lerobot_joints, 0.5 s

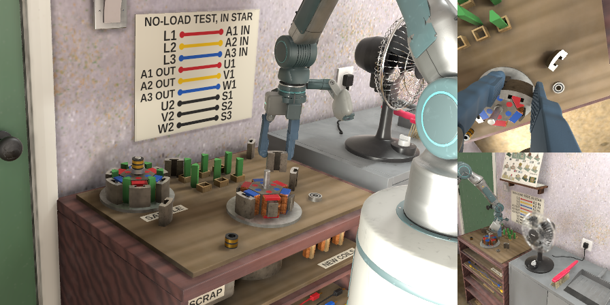R joints 27 38 108 -1 33 -159, 500 -244 124, 0 -2 -100, -73 -68 1, 47. Torso joints 304. Camera -204 929 604, 56 -75 -34, -79 -61 6
{"j1.pos": 27.2, "j2.pos": 38.4, "j3.pos": 107.9, "j4.pos": -1.3, "j5.pos": 32.9, "j6.pos": -159.0, "grip.pos": 52, "t1.pos": 304.5}

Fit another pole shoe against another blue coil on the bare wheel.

{"j1.pos": 23.1, "j2.pos": 41.2, "j3.pos": 105.2, "j4.pos": 0.3, "j5.pos": 32.8, "j6.pos": -163.8, "grip.pos": 41, "t1.pos": 304.5}
